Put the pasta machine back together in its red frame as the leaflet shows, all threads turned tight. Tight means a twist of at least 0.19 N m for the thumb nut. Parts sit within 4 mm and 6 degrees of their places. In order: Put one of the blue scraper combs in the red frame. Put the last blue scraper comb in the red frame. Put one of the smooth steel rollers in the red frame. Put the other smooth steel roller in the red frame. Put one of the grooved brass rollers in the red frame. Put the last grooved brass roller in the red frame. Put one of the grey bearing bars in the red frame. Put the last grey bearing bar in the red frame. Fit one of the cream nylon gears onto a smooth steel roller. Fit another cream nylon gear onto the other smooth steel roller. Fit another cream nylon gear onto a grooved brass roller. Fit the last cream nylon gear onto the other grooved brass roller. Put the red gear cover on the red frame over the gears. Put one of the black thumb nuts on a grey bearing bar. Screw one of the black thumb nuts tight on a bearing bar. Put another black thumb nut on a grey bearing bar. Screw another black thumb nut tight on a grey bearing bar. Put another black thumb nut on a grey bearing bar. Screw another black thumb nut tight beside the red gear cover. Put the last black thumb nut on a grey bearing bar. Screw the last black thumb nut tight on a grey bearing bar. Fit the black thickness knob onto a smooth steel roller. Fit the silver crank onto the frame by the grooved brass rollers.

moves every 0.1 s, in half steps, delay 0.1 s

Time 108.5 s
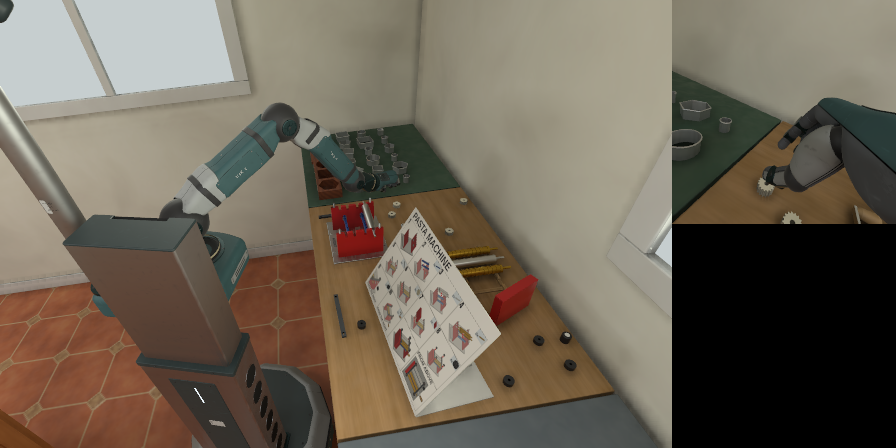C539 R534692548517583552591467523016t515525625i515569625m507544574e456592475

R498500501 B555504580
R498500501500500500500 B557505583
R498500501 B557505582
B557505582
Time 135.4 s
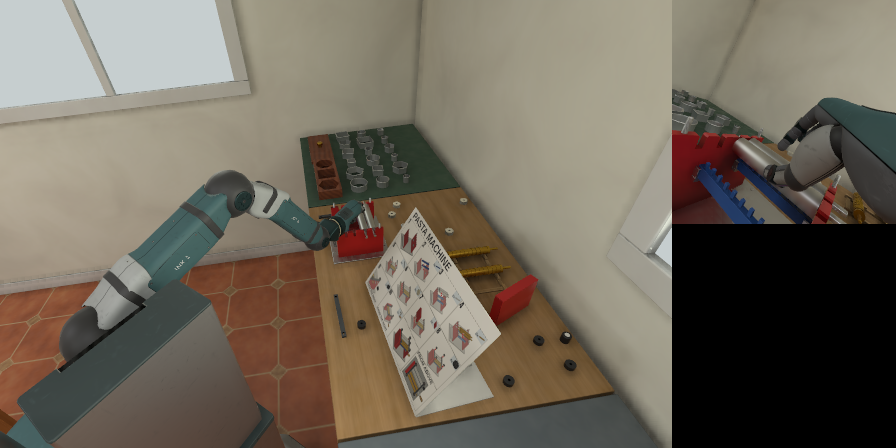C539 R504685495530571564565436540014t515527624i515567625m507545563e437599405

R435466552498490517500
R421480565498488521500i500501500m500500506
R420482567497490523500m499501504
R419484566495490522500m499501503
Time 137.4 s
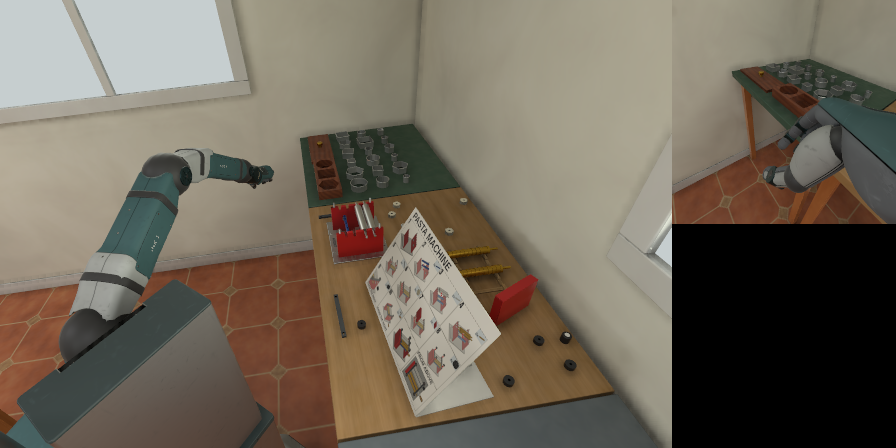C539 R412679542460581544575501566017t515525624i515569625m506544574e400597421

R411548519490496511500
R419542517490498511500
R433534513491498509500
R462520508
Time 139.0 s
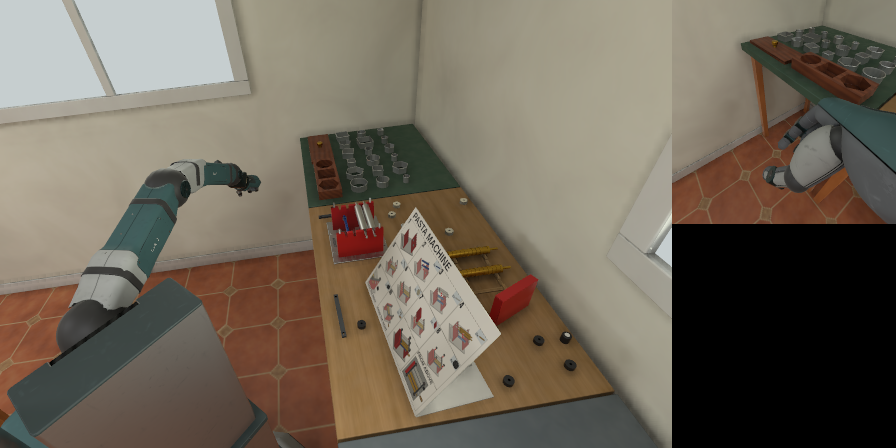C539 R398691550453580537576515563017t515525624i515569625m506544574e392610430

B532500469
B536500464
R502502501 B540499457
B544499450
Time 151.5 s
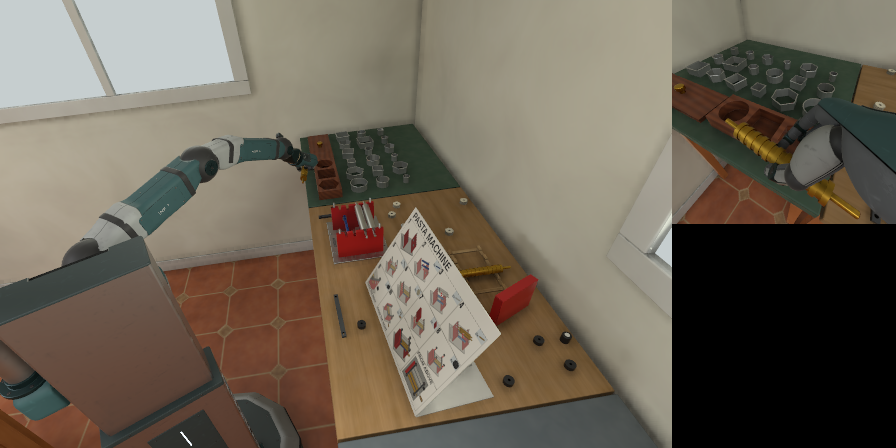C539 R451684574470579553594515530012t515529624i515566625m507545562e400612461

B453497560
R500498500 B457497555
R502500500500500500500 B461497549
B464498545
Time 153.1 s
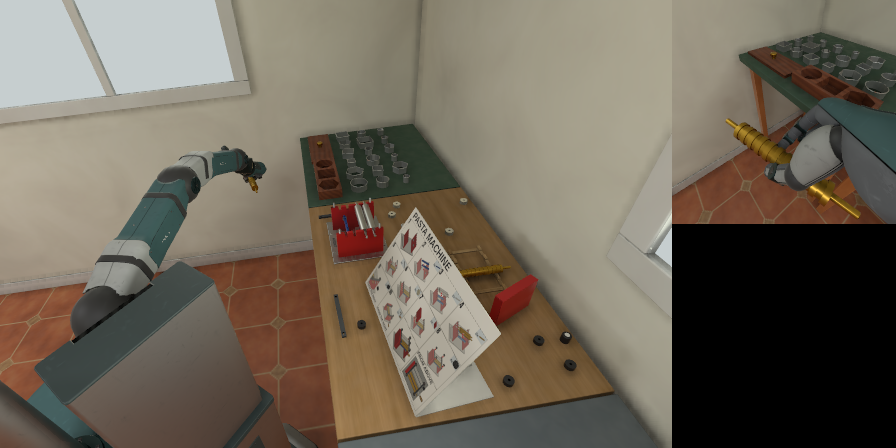C539 R402684562453579539577515562012t515529624i515566625m507545562e395612438

R500498500
hold
hold
hold
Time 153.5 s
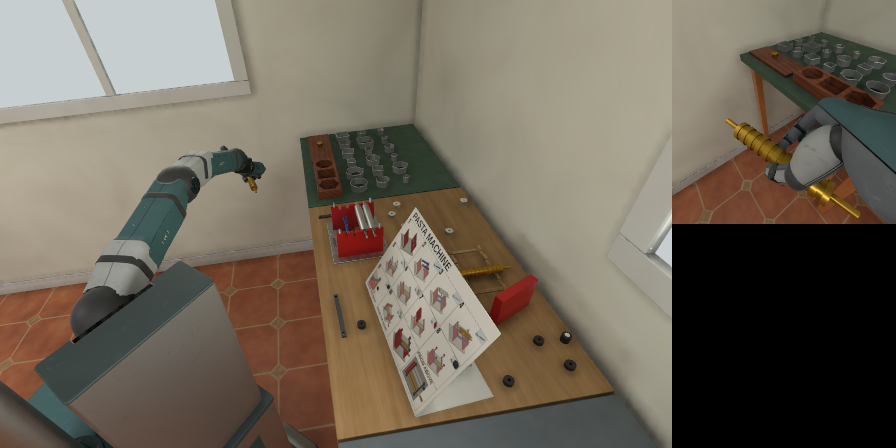C539 R401684562453579539577515562012t515529624i515566625m507545562e395613438

R517488493501500498500
R537476485502502496500
R557462476505504496500
R572452469505504494500
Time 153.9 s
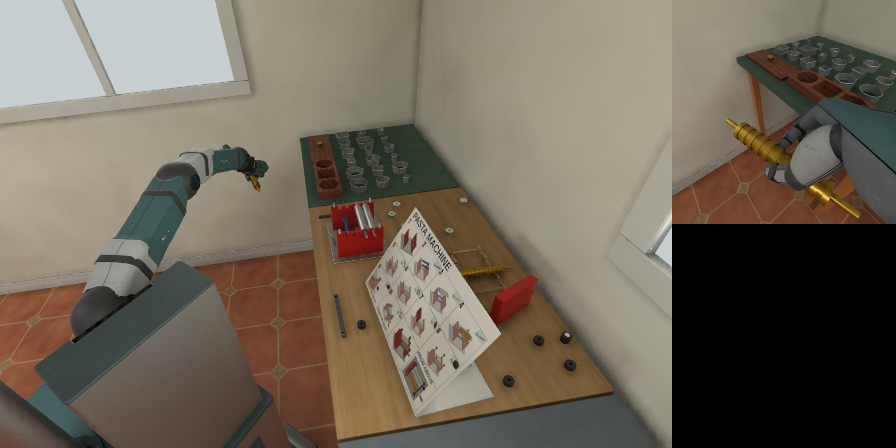C539 R406681560455580540578513562012t515529624i515566625m507545562e396609437

R583446466505504491500
R589446462505504491500
R593452458505506489500
R595460454505506489500
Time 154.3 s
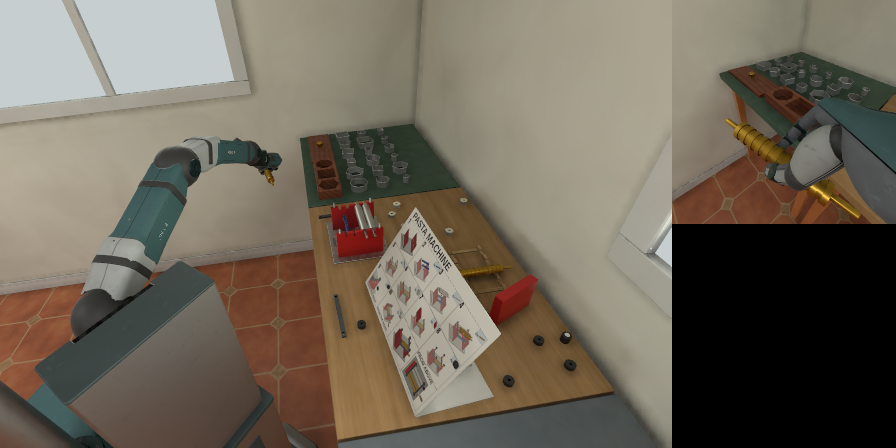C539 R424670553461581545581506559012t515529624i515566625m507545562e402597431

R595474450504506488500
R595488445504506488500
R597496442505508487500
R596498439505508487500
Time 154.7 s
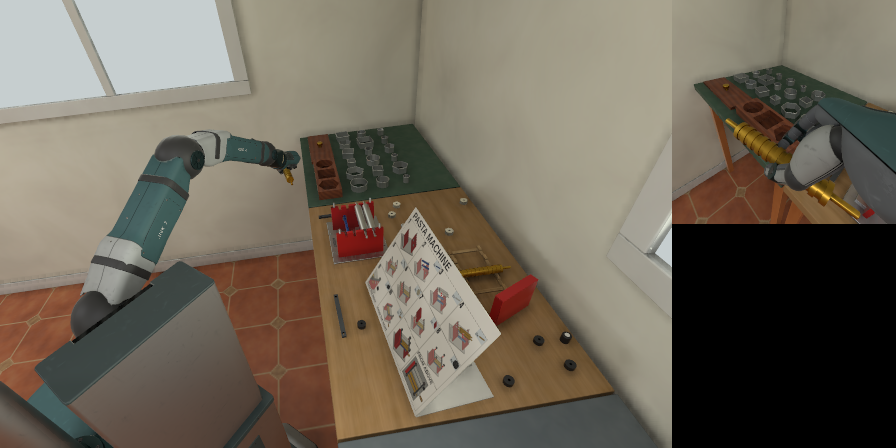C539 R444666543471582549583497555012t515529624i515566625m507545562e409588425

R593498437503508486500
R590498434503508486500
R590500429503508486500
R587500427503508486500
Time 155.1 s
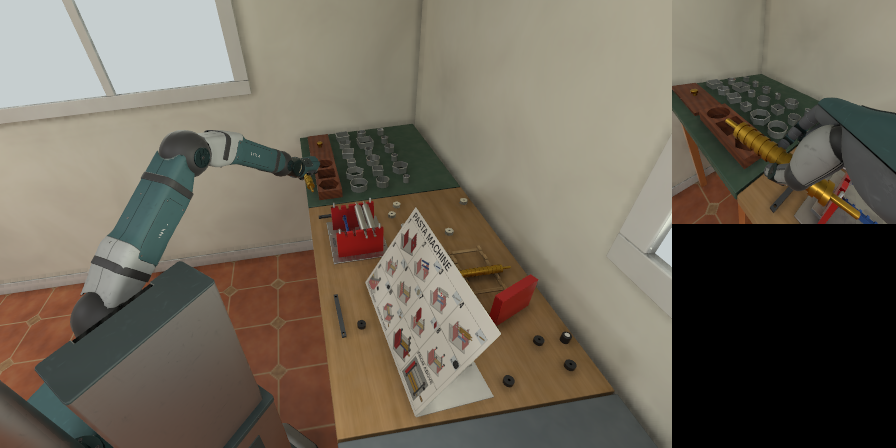C539 R464666530482583553586486550012t515529624i515566625m507545562e416583419

R585508427500508487500
R581516425500508487500
R574534426500508487500
R568548425500508487500
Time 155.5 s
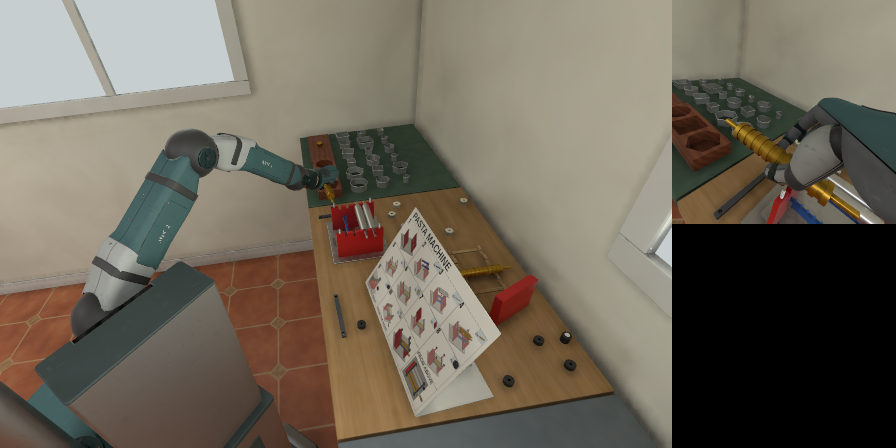C539 R482669514494583555587477544012t515529624i515566625m507545562e422580413

R563554429500508487500
R559552433500508487500
R549544444499506488500
R537534454499506493500
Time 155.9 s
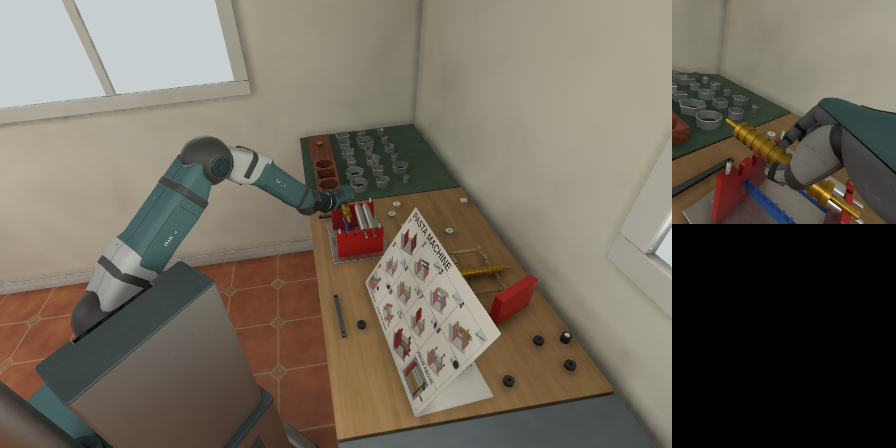C539 R495680500505583555586469540012t515529624i515566625m507545562e429583410

R523516473
hold
hold
hold
hold
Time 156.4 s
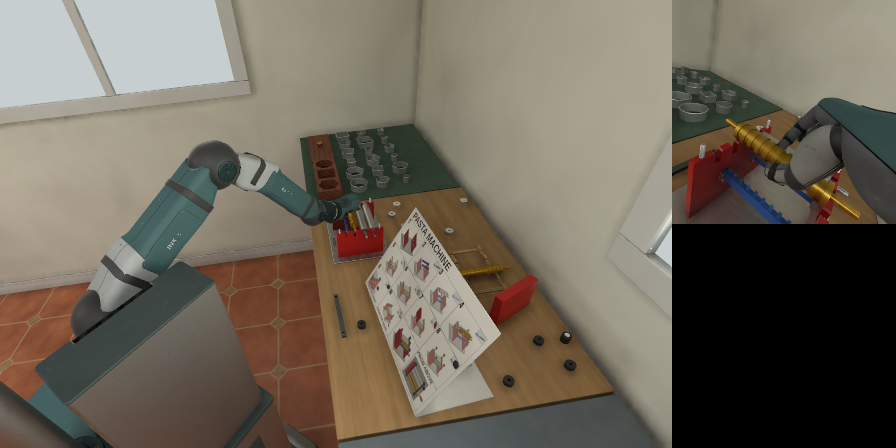C539 R499683496508583555586467538012t515529624i515566625m507545562e433586409

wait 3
R498504499497500501500
R496510498495498502500
R496512498
R498508499
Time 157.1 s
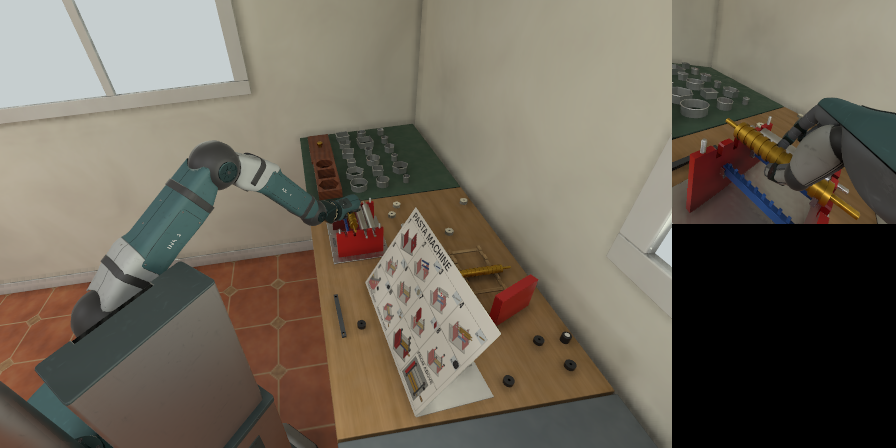C539 R499685496507585552586469539012t515529624i515566625m507545562e433586410

R499506502
R499504502
R499504502
R500502500
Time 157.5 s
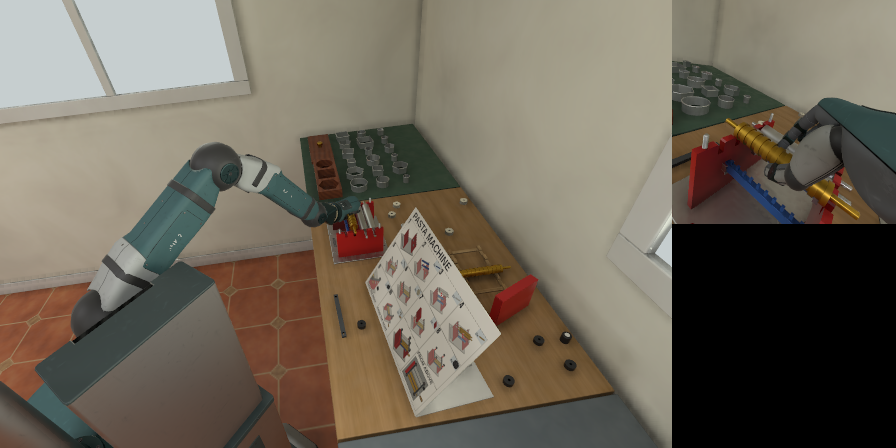C539 R499687496507585553586469539012t515529624i515566625m507545562e433587410

R499502497
hold
hold
hold
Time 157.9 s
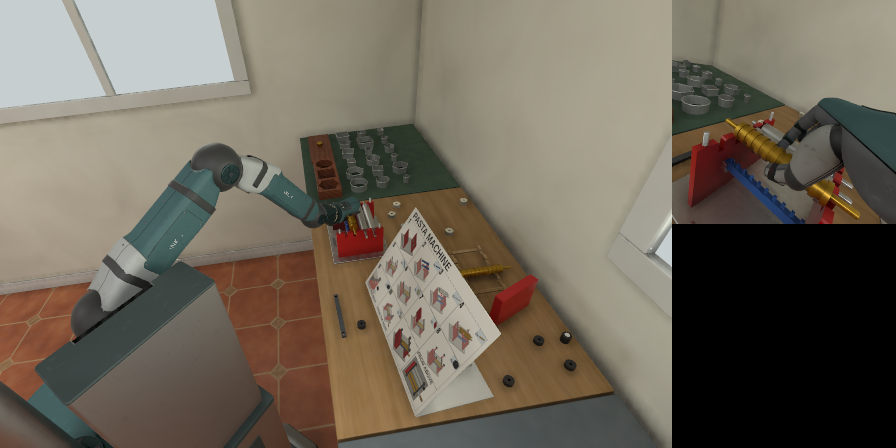C539 R499687496507585553586469539012t515529624i515566625m507545562e433587410

R500508500
R500516500
R500518500
R499516497
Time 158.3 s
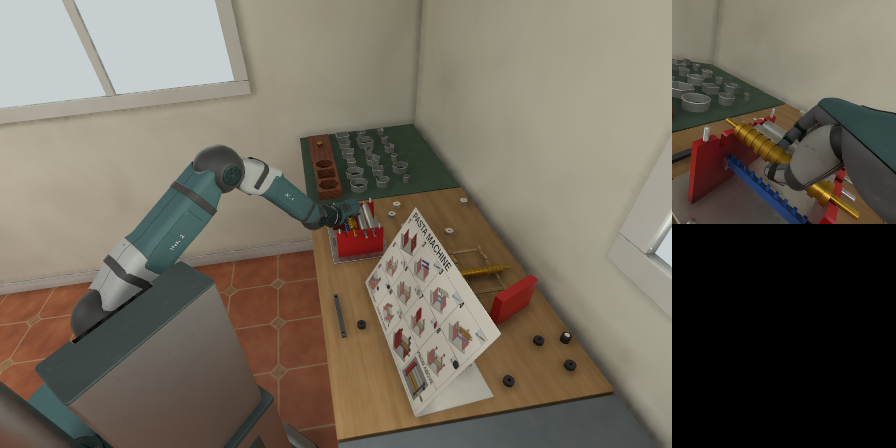C539 R499690496507585553586469539012t515529624i515565625m507545562e434589411

R499514497
R500512500501500498500
R500506500
hold
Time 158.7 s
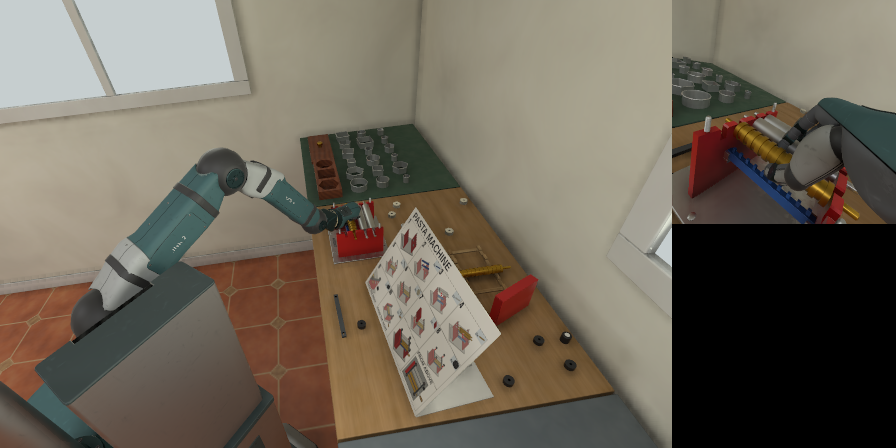C539 R499693496507585553586468539012t516528624i516565625m507545562e434591412

hold
R500502500t501510498i501490498
Rt499500500i499500500
Rt500498500i500502500
Rt500498500i500502500
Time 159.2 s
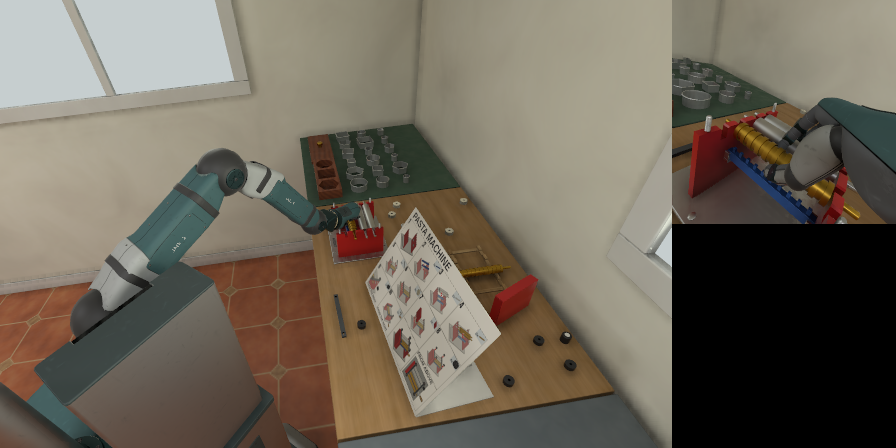C539 R498692496508584553586467539014t515526624i515566625m507545562e435591412

hold
Ri500502500
R498494499
R493476496i500503500
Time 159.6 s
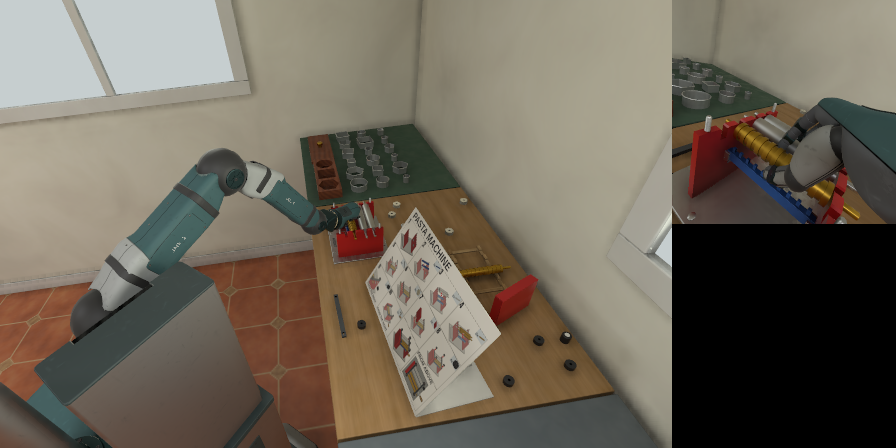C539 R498692496508584553586467539015t515525624i516566625m507545562e435591412

R487452491
R480432486i499500500m500499502
R467438467m500499506
R450462443t500499500m500500507
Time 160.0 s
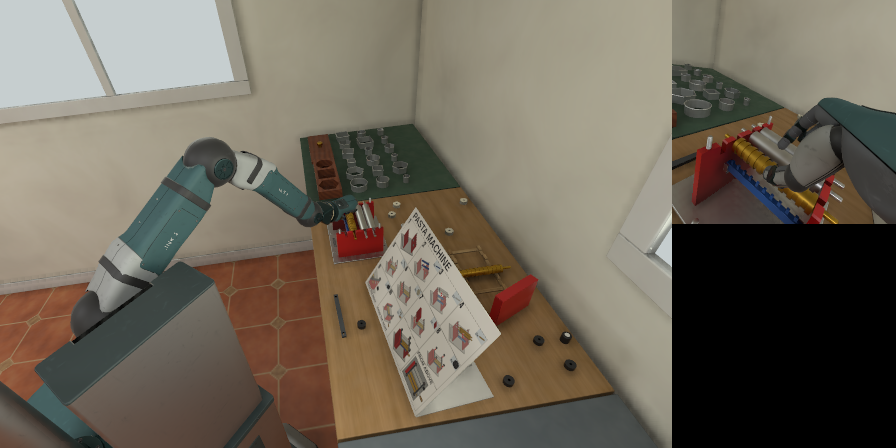C539 R496682493507584553586468539016t515525624i515568625m507544563e431584409

R438480423i500501500m500500506
R432486418m500500502
R432486418m500500502
R433488421m500500502
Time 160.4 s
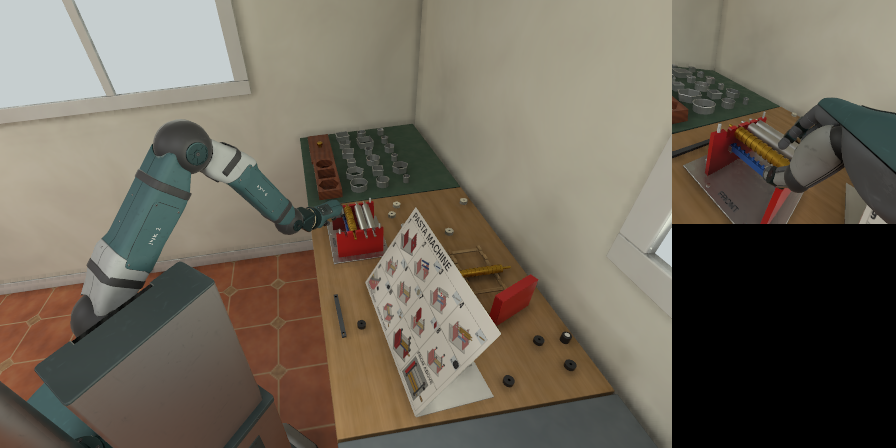C539 R483677477508584553586467539017t515525624i515569625m507544570e425571401

R433488421
R434488419499500502500m499500502
R438488423m499500502
R444490433499500502500
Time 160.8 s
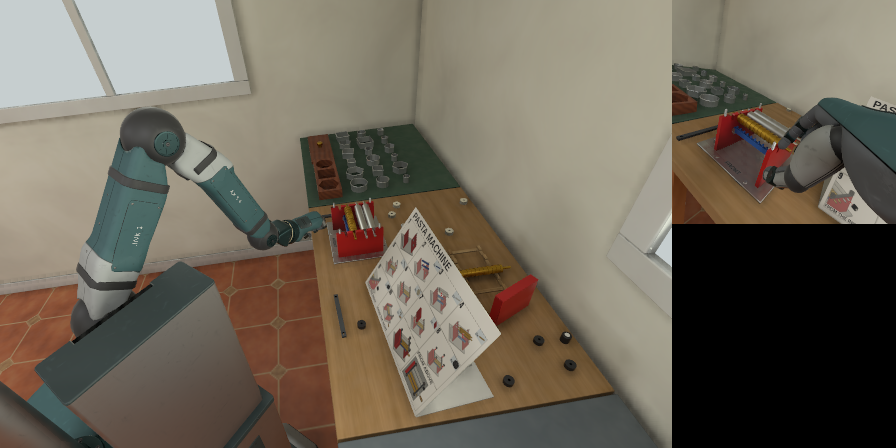C539 R469674460508584553586467538017t515525624i515569625m506544572e418562392

R460494455m500500502
R481498479
Ri500499500
R499500502500500500500
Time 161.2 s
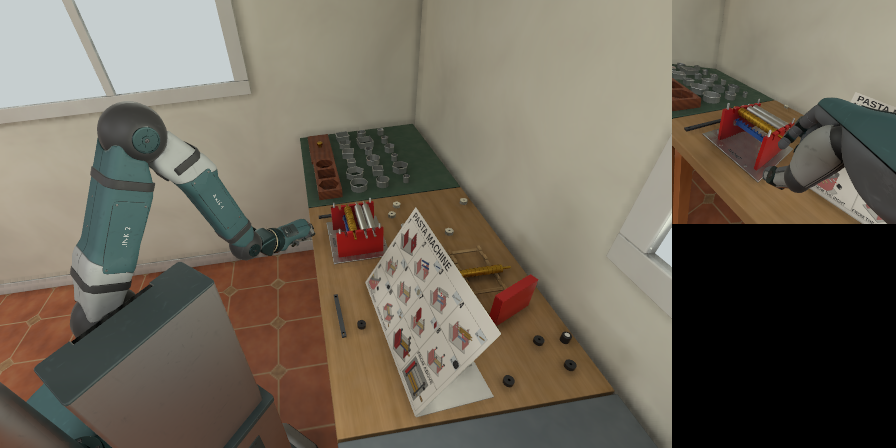C539 R463673452508585553587468538017t515525624i515570625m506544574e414557387

hold
hold
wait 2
R500502500
hold
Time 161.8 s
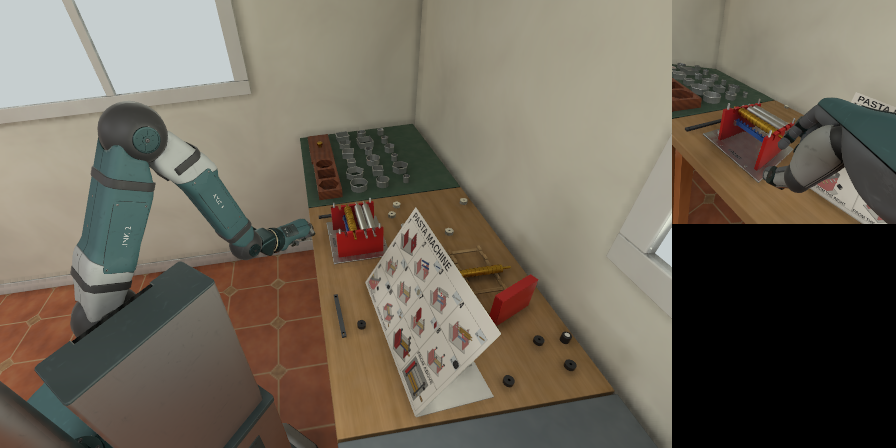C539 R463673452508585553587468538017t515525624i515569625m506544574e414557387

hold
hold
B500500498
B500500490
B501500479
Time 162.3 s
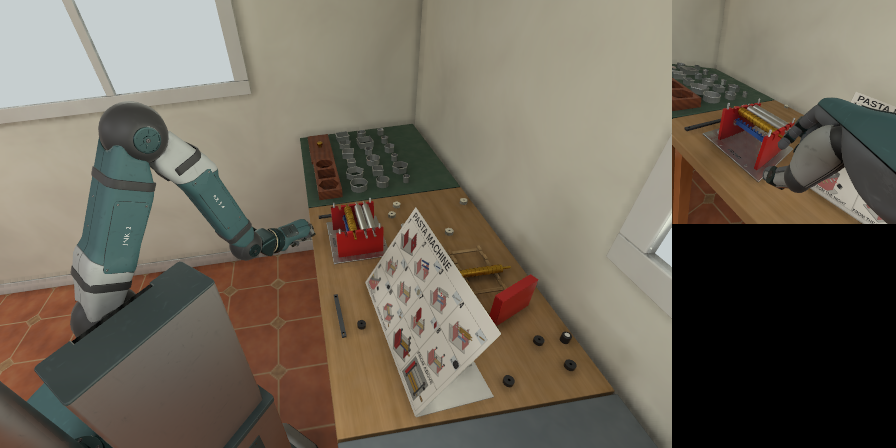C539 R463673452508585553587468538017t515525624i515569625m506544574e414557387

B501500467
R500500500 B500500458
B500500449
R503500499 B500500439
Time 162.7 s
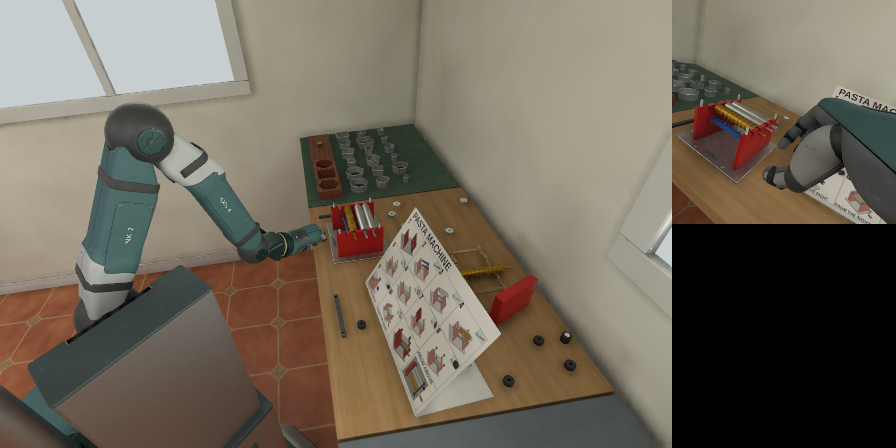C539 R473673445514585551590468529017t515525624i515569625m506544574e417557386

B499500433
B499500427
B499500422
B499500419
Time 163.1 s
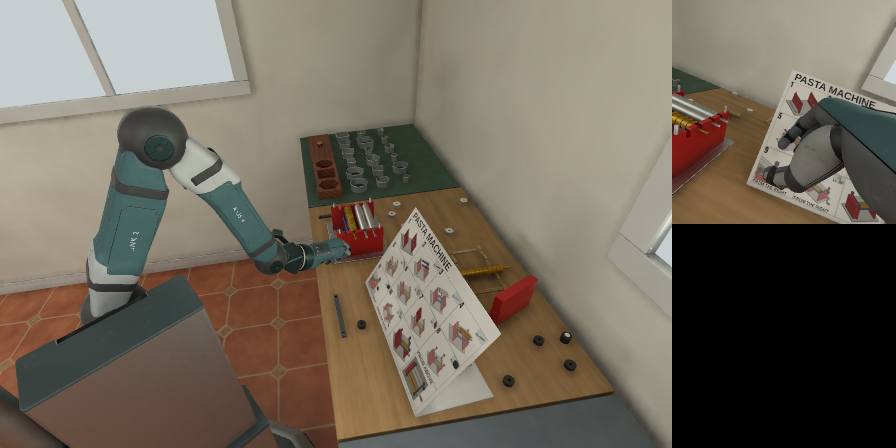C539 R492673427524585548594468510017t515525624i515569625m506544574e425557381

R500500500 B499500418
B499500418
B499500421
B499500424
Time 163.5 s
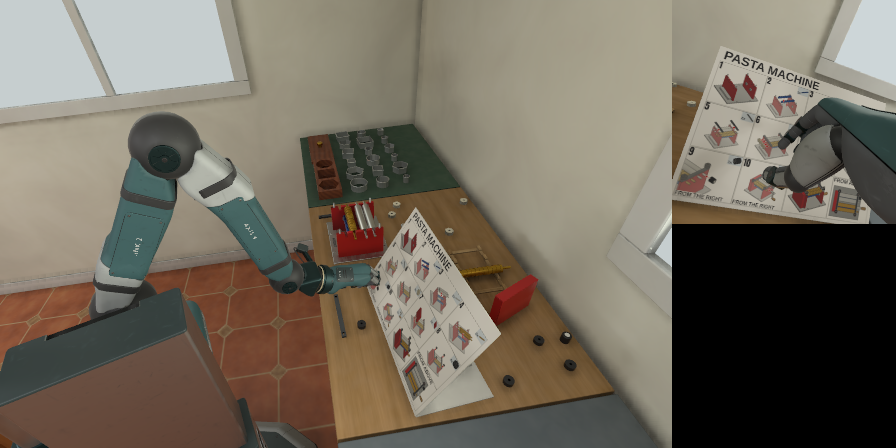C539 R508673402535585541594468487017t515525624i515569625m506544574e432557374

B499500429
B499499435
B499499442
B499499451
